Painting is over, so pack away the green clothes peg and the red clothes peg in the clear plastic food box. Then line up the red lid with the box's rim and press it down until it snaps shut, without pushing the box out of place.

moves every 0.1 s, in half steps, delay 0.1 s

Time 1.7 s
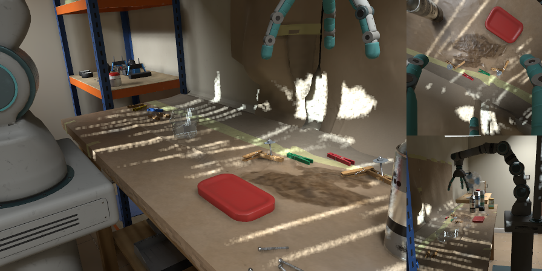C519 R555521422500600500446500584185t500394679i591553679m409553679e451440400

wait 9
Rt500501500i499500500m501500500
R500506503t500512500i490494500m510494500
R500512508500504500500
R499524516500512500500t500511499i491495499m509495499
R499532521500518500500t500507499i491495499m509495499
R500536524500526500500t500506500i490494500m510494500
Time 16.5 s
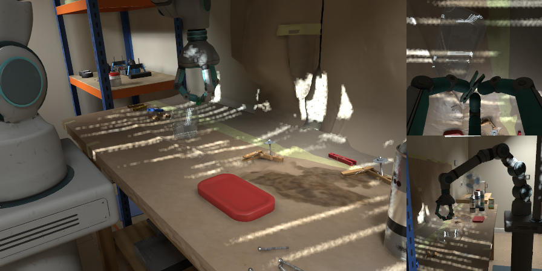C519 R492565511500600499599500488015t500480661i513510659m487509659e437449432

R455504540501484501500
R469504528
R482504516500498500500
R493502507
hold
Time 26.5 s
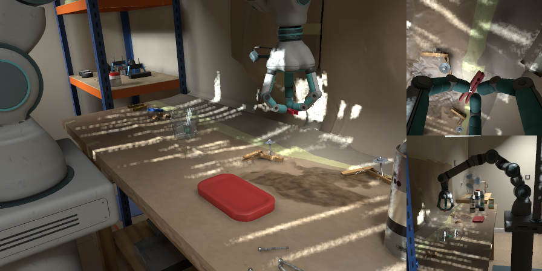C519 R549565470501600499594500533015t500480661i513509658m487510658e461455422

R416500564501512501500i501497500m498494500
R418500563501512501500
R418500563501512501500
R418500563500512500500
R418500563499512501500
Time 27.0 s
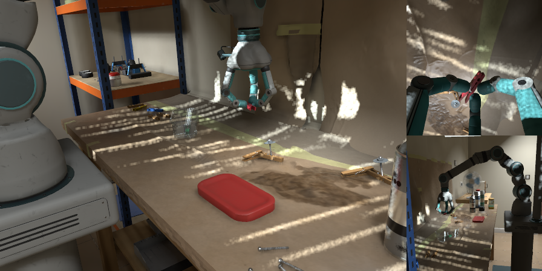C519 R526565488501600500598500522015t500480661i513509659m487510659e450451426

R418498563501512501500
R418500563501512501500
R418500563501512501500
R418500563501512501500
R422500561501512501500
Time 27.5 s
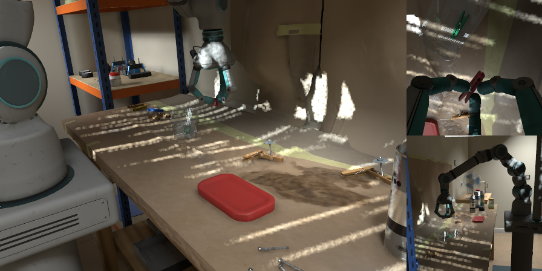C519 R503566505501600499599500510015t500480661i513509659m487510659e441450430

R426502557501510501500
R438502546501506501500
R452502537501504501500
R470504524t500507495i501496500
R482504513
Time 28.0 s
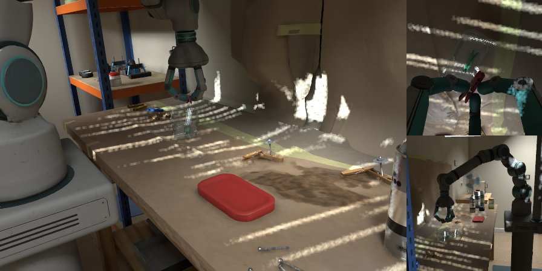C519 R485566520500600500600500502015t500480661i513509659m487510659e435452435

R492502506
hold
hold
hold
R500506500
R500516500
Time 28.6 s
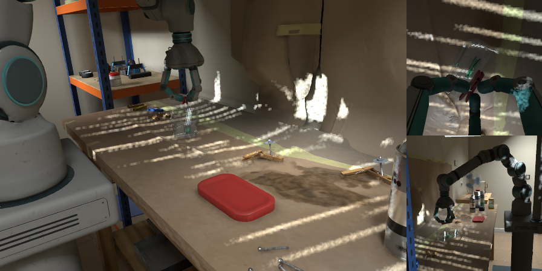C519 R482567521500600500600500502016t500480661i514509660m486510660e434452436

R500530500
R500540500
R500540500e506508517
R500534500
R500526500
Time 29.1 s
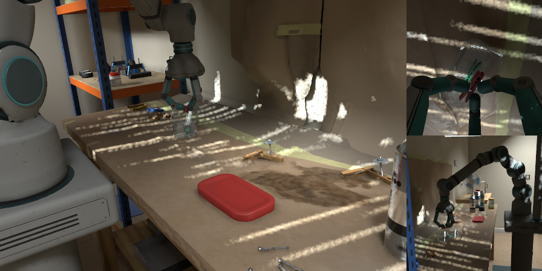C519 R482575522500600500600500502016t500480660i514509660m486510660e435454439

R501518499t500505496i500497499m501496498
R500508500t500502499i500499500m500499500
Rt500499500i501501500m499501500
Rt500496500i503502500m497502500
Rt500494500i505503500m495503500
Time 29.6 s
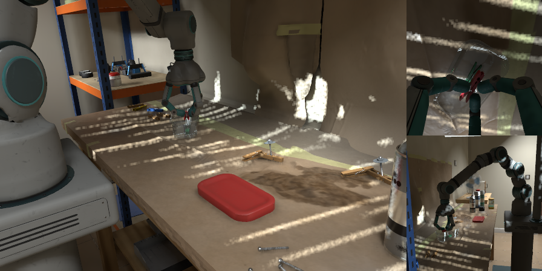C519 R482579522500600500600500502017t500480660i514509660m486510660e436456441

Ri506503500m493503500
Rm493502501
hold
Ri502500501m499500501
hold
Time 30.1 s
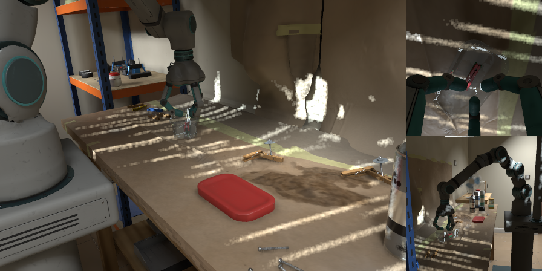C519 R482579522500600500600500502031t500475660i521512660m478513660e436455441

hold
R500492500
R500480500
R500462500
R501450493t500494501i505504500m495503500
R509450470t500490506i516509514m485509514
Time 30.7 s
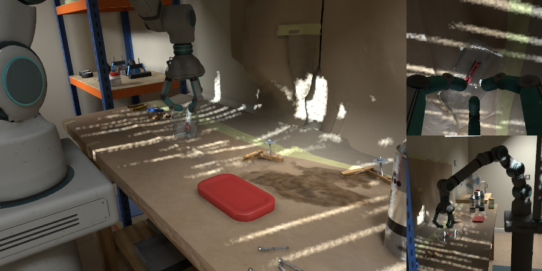C519 R482573521500600500600500502031t500474660i522512661m478513661e435454439

R518458443499496499500t500473518i525515518m475514518
R524474418497490500500t500465516i527516513m473516513
R527490403499486501500t500462510i533519506m467519506
R530498397500484500500t500470502i526515501m474515501
R530498397500484500500t500483500
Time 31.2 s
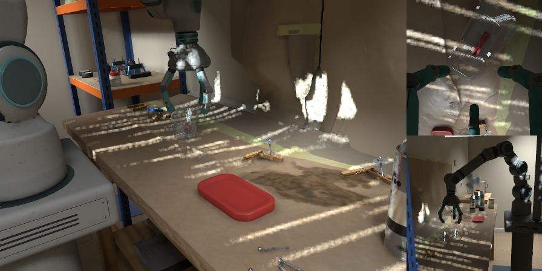C519 R488566501500600500599500510117t500431679i559534679m441534679e434445426

R528500398497484500500
R528500398497484500500t500498500i502501500m498501500
R530498397499484499500
R530498397499484499500
R528500398497484500500
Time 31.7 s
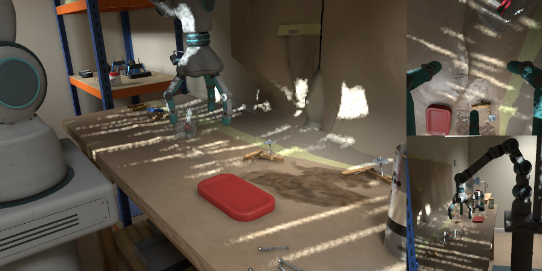C519 R496566473500600501597500526142t500419679i570541679m430541679e432439410

R528500398497486500500
R530500397499486499500
R530500397499484499500
R531500398497484500500
R531500398497484500500
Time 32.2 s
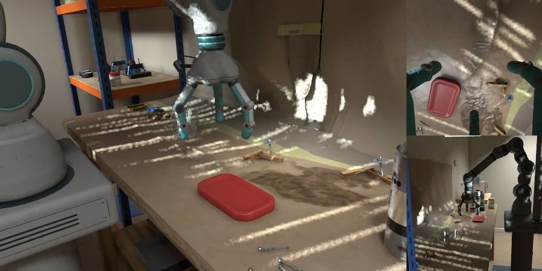C519 R504566445500600501592500540142t500419679i570541679m430541679e428436398

R530502397497484497500
R530506400497484497500
R529516404497486500500
R526528415497490500500
R520540437497494500500
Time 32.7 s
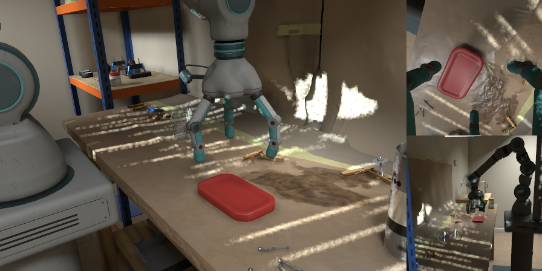C519 R511568417500600501585500553142t500419679i570541679m430541679e427436392

R513544460
R506536481
R503524494
R501510499
R501502501
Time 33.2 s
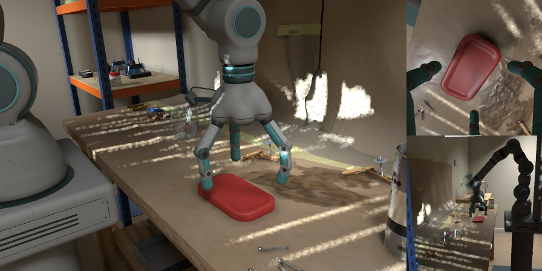C519 R514578410499600500584501554142t500419679i570541679m430541679e434438394

hold
hold
R500506500
R499512501
R497522503
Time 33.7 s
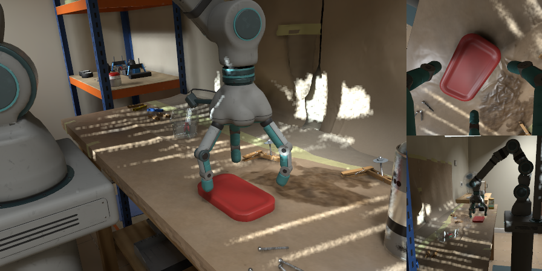C519 R514579410500600500584500554142t500419679i570541679m430541679e434438394

R497528503
R499530501
R499526501
R500520500
R500514500
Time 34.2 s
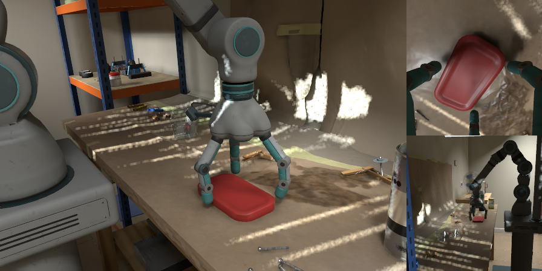C519 R513586410499600500584501554142t500419679i570541679m430541679e439440396

R500508500
hold
hold
Rt500507500i495497500m505497500
Ri490494500m510494500
Rt500505500
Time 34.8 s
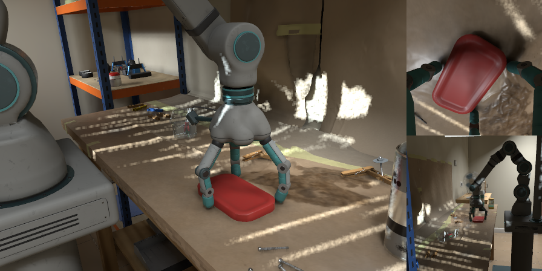C519 R513587410500600500584500554136t500423679i568539679m432539679e440440397

Ri495497500m504497500
Rt500497500
Rt500502500i494497500m506497500
Rt500506500i489494500m512494500
Rt500509500i487493499m513493499
hold
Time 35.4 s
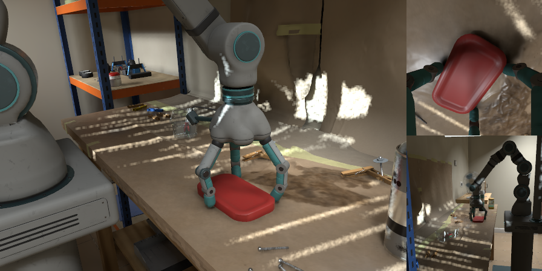C519 R513587410500600500584500554124t500424679i560535679m440535679e440440397

Ri489494499
Rm510494499
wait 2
R500492500
R500482500
R500466500
R499452501
R498436509500502500500
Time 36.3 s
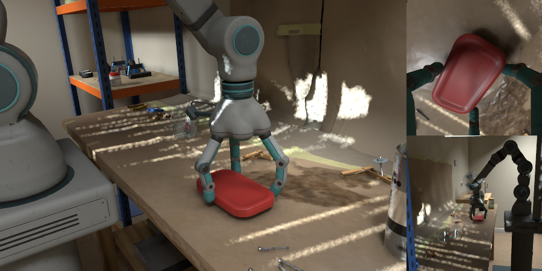C519 R513583410500600500584500554123t500424679i560534679m440534679e437439395

R494424521501504501500i490493499
R489428547504508504500
R482440570506514505500m509493499
R477460587509516505500
R473478597509516505500
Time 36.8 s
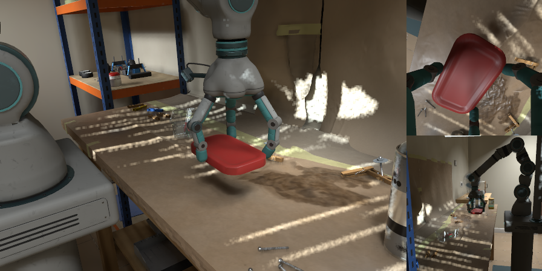C519 R511565420499600503588500548123t500424679i560534679m440534679e426435392

R473490600509516505500
R472498602510516504500
R472502602512516505500
R472502602512516505500
R473500603510516504500
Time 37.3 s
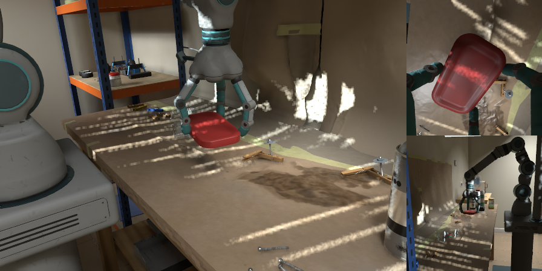C519 R503562448496599511594500534123t500424679i560534679m439534679e427436395

R472502602510516504500
R472502602511518502500
R472502602511518502500
R472500602511516502500
R473502603511516502500
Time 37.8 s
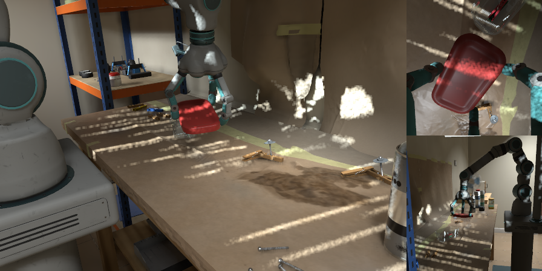C519 R495562476496598519598500519123t500424679i560534679m439534679e429437402

R472502602511516502500
R472502602513516501500
R473502595510514501500
R476504584507510501500i491493500m509493500
R482504570507506501500
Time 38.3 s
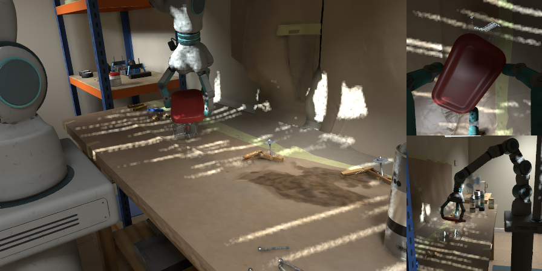C519 R488562503498596528600500504123t500424679i560534679m439534679e431440413

R485506554506504500500
R492506536
R495504520
R498502509
hold
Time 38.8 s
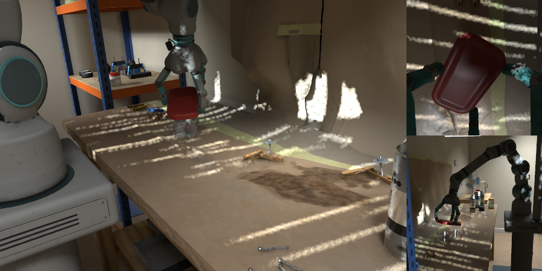C519 R484563516499595531600500501124t500424679i560534679m439534679e432442419

hold
hold
R501506501500498503500
R501512501
R500514500
R499512501
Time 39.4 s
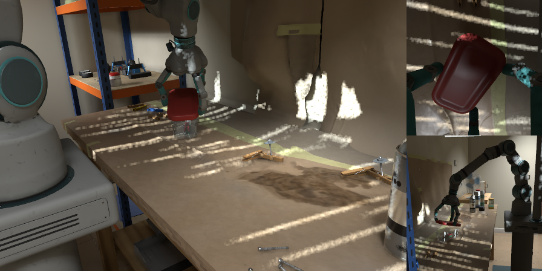C519 R484565517498595531600502502124t500424679i560534679m439534679e432443421

R500510503
R500506503
R500502506
R499500507
R499500507
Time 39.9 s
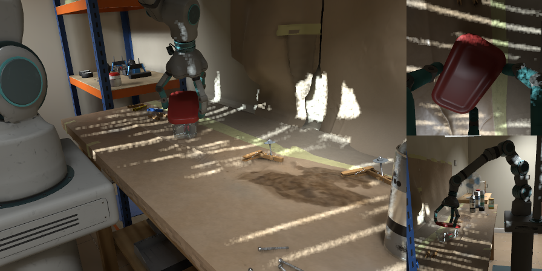C519 R484567518498595531600502502124t500424679i560534679m439534679e433444422

R499500507
R500500506497500500500
R500500506494500500500
R500504506492500500500
R500508508487500499500
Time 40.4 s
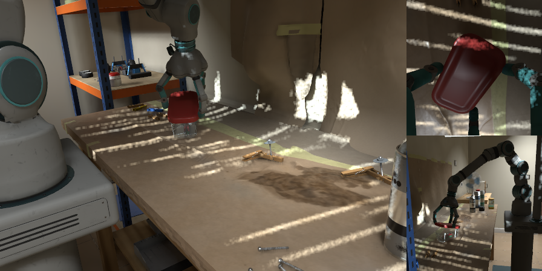C519 R484567520498596529600502502124t500424679i560534679m439534679e433445424

R500512508484500499500
R500512508482500499500
R500512508483500501500
R500512506484500499500
R500510506486500498500
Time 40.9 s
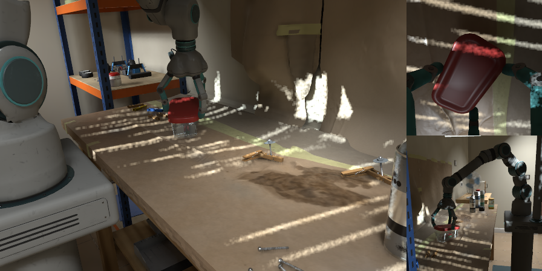C519 R484571521498599514600502501124t500424679i560534679m439534679e435449432

R500510506487500499500
R500508506489500500500
R499508504490500499500
R499508501492500500500
R500506500
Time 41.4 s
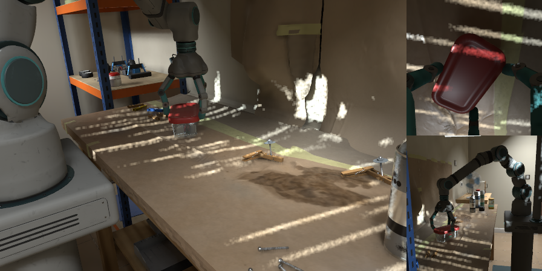C519 R484573522499600502600501501124t500424679i560534679m439534679e436454439

R500506500497500500500
Ri491492499
R500502500
hold
hold
Rt500507501i493495500m507495500
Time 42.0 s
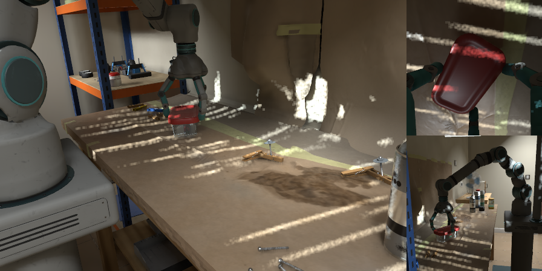C519 R484575522498600500600502501126t500422679i561534679m438534679e436455441

Rt500502500i498498500m502498500
Rt500499500i501501500m499501500
Rt500497500i503502500m497502500
Rt500495500i504502500m496503500
Ri508505500m493505500
Rt500501500i505504500m495504500
hold
Rt500503500m500501500
R500498500
